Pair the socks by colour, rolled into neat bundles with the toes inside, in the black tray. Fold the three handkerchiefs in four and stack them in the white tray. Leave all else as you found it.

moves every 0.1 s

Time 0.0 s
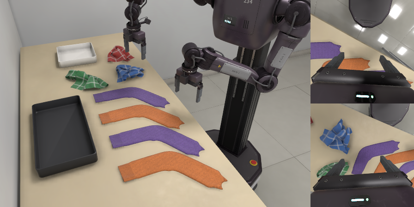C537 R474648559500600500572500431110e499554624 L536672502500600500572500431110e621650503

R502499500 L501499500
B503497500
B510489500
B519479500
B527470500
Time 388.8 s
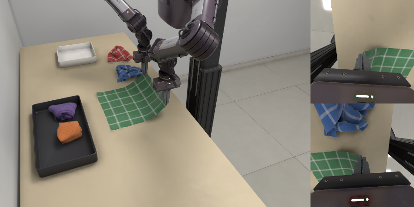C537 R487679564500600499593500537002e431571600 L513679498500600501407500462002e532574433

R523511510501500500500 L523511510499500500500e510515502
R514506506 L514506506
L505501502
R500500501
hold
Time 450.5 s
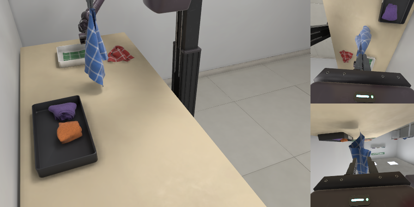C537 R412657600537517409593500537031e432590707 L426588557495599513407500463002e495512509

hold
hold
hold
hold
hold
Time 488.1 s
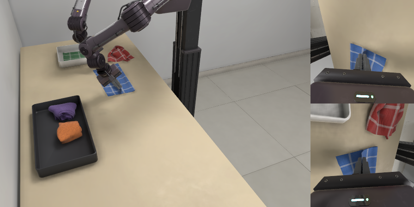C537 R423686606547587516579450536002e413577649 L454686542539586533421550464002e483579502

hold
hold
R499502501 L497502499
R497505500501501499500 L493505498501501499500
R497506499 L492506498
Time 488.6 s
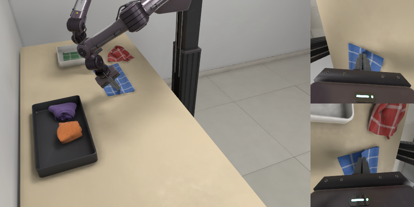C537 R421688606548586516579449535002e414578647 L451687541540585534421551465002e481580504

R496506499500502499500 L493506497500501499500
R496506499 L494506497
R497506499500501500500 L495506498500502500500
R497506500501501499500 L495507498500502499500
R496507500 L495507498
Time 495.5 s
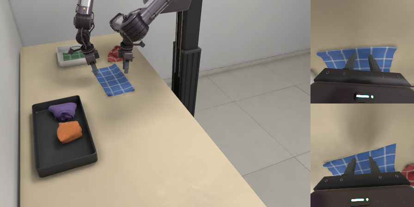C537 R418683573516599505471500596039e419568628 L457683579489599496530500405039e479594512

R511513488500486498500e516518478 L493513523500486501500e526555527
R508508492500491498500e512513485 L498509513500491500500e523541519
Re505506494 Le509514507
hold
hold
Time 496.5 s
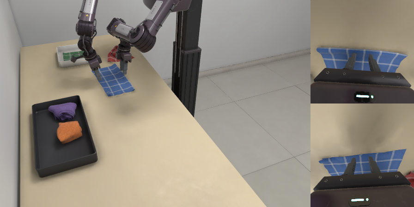C537 R422689569518598508457500591039e424575623 L453688584489599495542500409039e487609520

R503508501e504513499 L486511492
R503504502e502508499 L491509495
R502501502500500501500e502504499 L497508499
L500507501
L501506501
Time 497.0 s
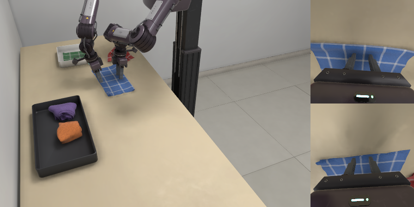C537 R422691569517598508457500590039e424579623 L448694581489599495542500409039e487609519

L502504501
L503501502
L505500503
L506500503
L506496503
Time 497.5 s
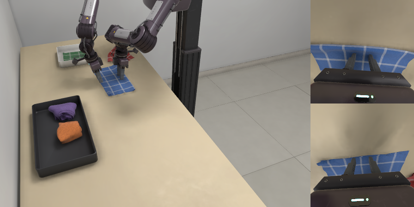C537 R422691569517598508457500590039e424579623 L449695582489599495542500409039e488610519

L504489502
R501500501 L503487502
R501501501 L505493504
R501503502 L509499505
R501505502 L512501506
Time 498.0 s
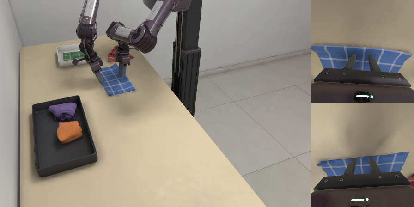C537 R422692569517598508457500591039e425579623 L453692583489599495542500409039e489610519

R502505501 L511500506
L507500504
R501500501
hold
hold
hold
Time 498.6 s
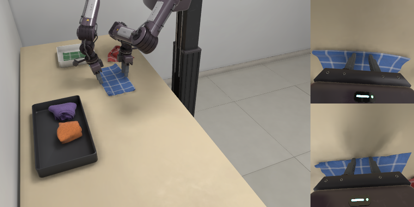C537 R423694569517598508457500590039e425580622 L455692585489599495542500409039e489611520

hold
L500500501
hold
L500499501
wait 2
R503499504502498496500 L503502502
R505499506503495493500e510510491 L506505503
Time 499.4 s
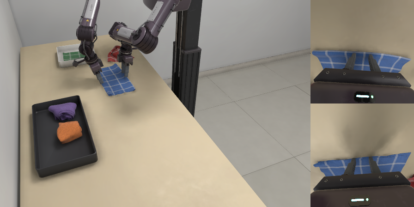C537 R423694570521597510455500589039e426581621 L456693585489599495542500409039e489611520

Re508512494 L505505502
R503501503501499499500 L502505501
R501503503 L500505501
R501504502 L501505501
R501502501
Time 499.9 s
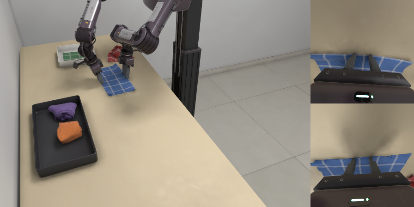C537 R424695571523597512453500588039e429584620 L456695585489599495542500409039e490612520

hold
hold
R501502501500500500495 L500501501500499500496
hold
R501502502500500500494 L501501500500500500500
hold
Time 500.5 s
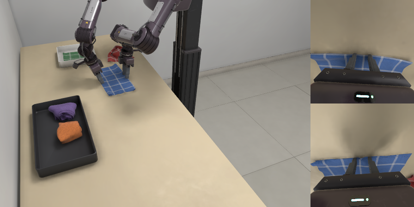C537 R424695570523597512453500588034e429584620 L456695585489599495543500410035e490612520

hold
hold
R501502502500500500496 L501501501500500500495
hold
hold
hold
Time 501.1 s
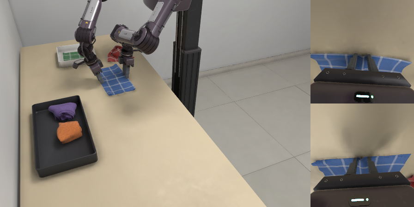C537 R424695570523597512453500588030e429584620 L456695585489599495543500410030e490612520

R501502502500500501495 L501501500500500500496
hold
hold
hold
R501501502500500500496 L501501501500500500495
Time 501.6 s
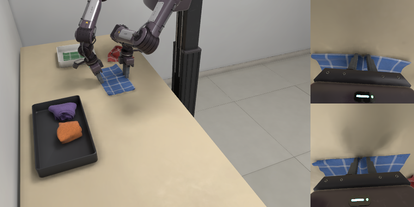C537 R424695570523597512453500588021e429584620 L457695585489599495543500410021e490612520

hold
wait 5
R501502503500500500493 L501501501500500500494
hold
hold
hold
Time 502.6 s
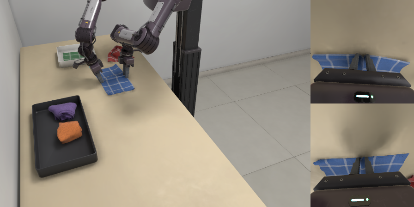C537 R424695570523597511453501588014e429584620 L457695585489599494543500410020e490612520

hold
hold
R501501502501500500495 L501501501500500500495
hold
hold
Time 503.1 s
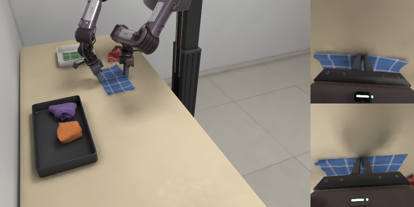C537 R424695570523597512453500588010e429584619 L457695585489599494543500410011e490612520

hold
R501502502500501500497 L501501501500500500497
hold
hold
hold
R501502502500500500497 L501501501500500499497
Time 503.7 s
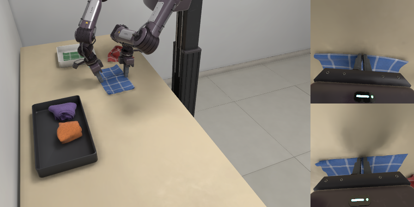C537 R424695570523597512454500589007e429584619 L457695585488599494543500409005e490612520

hold
hold
hold
R501502502500500501497
L501501500500499500504
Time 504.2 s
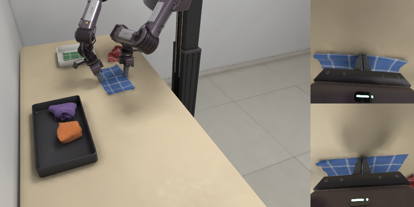C537 R424695570523597512454500589003e429584620 L457695585489599494543499410003e490612521

hold
R501501502500500500504 L501501501500500500500
hold
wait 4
R499494502500501500500 L499493499500501500500
R497486503500502500500 L498485498500503500500
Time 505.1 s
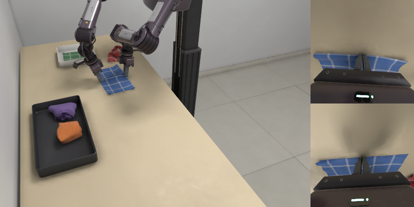C537 R424694570523597512454500589003e428584620 L456694585489599494542500409003e490612520

R496481502500503500500 L498481498500503500500e493492495
R497480502500503500500 L498481498500503500500e491491496
R497480502500503500500 L498481498500503500500e489488496
R497482502500503500500 L498482498500503500500e487485495
R499489502500502500500 L500489499e491489497
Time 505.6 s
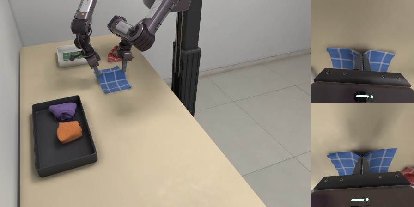C537 R421685571524597511459500591003e423577625 L455685584488599496537500407003e485606517

hold
R501499501
hold
R500498501 L500498500
R498492501500502500500 L498492499500502500500e493490497
R495485501500505500500 L496485497500505500500e487481494
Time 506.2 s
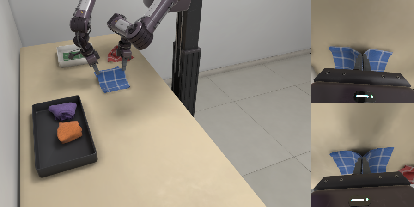C537 R420681571524597510461500592003e422576626 L454682583488599496535500406003e483604517

R493482502500505500500 L496482496500505500500e487478493
R493482503500505500500 L496482495500505500500e488477493
R494483502500506500500 L495483495499505500500e488477493
R494484502500506500500 L495484495499506499500e489477494
R494485502500506500500 L495485495500506499500e491476493
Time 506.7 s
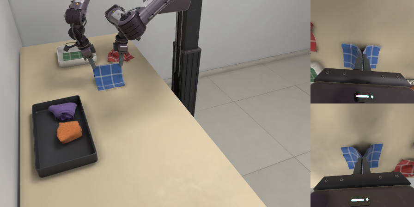C537 R416672571525597508471500596003e419571630 L451672580488599497525500403003e477591513

R494485502500506500500 L496486494500506500500e493475492
R494486502500507500500 L496487494500507500500e494475493
R495487502500507500500e497489503 L495487494500507500500e496475493
R494488503500507500500e497488502 L495487494500507500500e497476493
R493487503500506500500 L495487493500507500500e498476493
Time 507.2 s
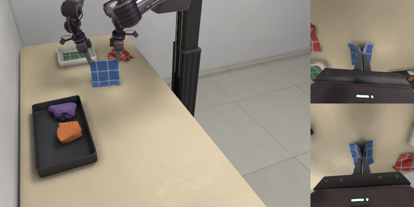C537 R413666572525597505482500598003e416566633 L448666576488599498514500401003e474577509

R493487503500506500500 L493487493500506500500e500480493
R492486503500508500500 L492487494500507500500e499480497
R491486505499511500500 L490486494499511500500e498477497
R490485506498514501500 L488485492497514501500e498479499
R488484508497515501500 L485484491497515501500
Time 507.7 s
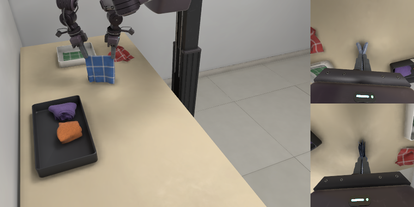C537 R408658573526597499499501600003e413563640 L443659572488599499497499400003e473565507

R487484510497515501500 L483484491497515500500
R487484511497515500500 L482484491497515500500e498480501
R487485511497515500500 L481485490497515501500e498475502
R487487512497515501500 L481486491497515501500e498480503
R487488513497515501500 L482488492497515501500e499487502
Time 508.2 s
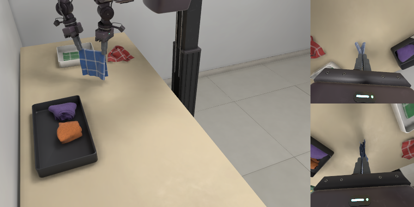C537 R399650579522597486531507595003e410561656 L432650566486599497465493406003e473555507

R488490513497514501500 L482490493497514502500e499491502
R489491512497512502500 L482491495497512502500
R489492512498511502500 L482491497497511502500
R488491513498511502500 L482491498498510503500
R488492514498511503500 L482492499498510503500
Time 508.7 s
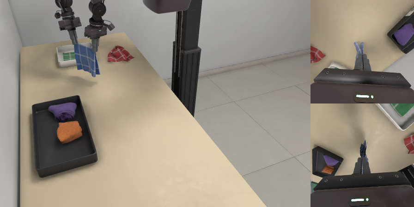C537 R392645586515596476552513585003e410561669 L421645564481598497445487418003e472550509

R488492514498511503500 L481493500497511502500
R488492515498511502500 L481493502497511502500
R488494515498511502500 L481493504497511502500
R489494516498511503500 L481494505497510502500
R489494516498511503500 L480495506497510502500
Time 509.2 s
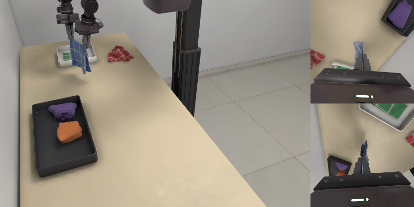C537 R385641593505595470567520571003e412561681 L409641566477597496430481432003e468548513

R489496516498511503500 L480495507497511502500
R489496516498511503500 L480496508497511503500
R490497517498511502500 L479497510498511503500
R491498515499510502500 L481498510498510502500
R495499509499506502500 L489499506
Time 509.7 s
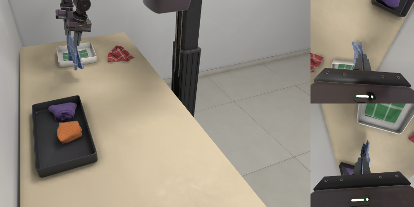C537 R379639602494594466580525555003e415562692 L397640571472596497418475449003e463547521

L497499501499501501500
hold
hold
hold
hold
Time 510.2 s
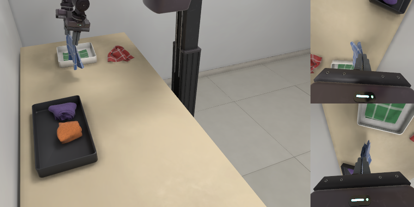C537 R378639603493594466580526554003e415562693 L396639571471596497418474450003e463547522

L502500500
R502499499 L503500499
R502499498
L502499498
hold
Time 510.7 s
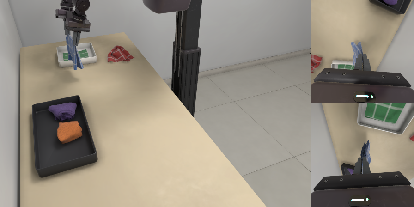C537 R378639602493594466580526554003e415562693 L396640571471596497418474450003e463547521

hold
R501499500500501500500
hold
hold
hold
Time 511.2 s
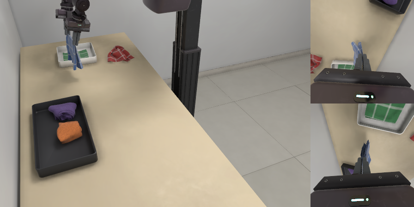C537 R378639602493594466581526553003e415562693 L396640571471596497418474450003e463547521

B500496496
B500485486
L501499501500501500500 B499472473
B498461463
L499499509 B497457458
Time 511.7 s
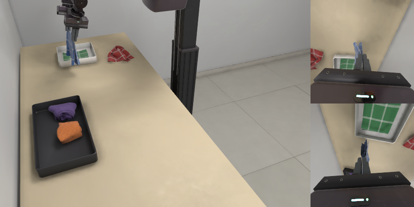C537 R374639621490594467584526547003e418562711 L390640589471596500414474457003e452547536

B498458460
B498466468
B499479480
hold
hold
